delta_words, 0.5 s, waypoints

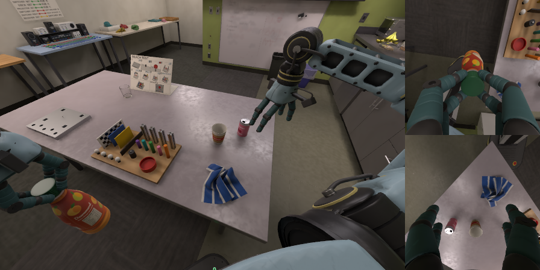R 234 310 386, 0 100 0, -90 0 -43, 112, tips 19 -66 131, 19 66 131, -19 66 131, -19 -66 131. L -308 278 128, 0 100 -1, 28 1 96, 16, tips 19 16 130, 19 -16 130, -19 -13 130, -19 12 130. Base. Camera 1425, 0 71 71, 100 0 0

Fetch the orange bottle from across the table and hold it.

R right 0 L up 2 tipaway 1 close 15t499475487i504537475m504528484r505472484 B513516493
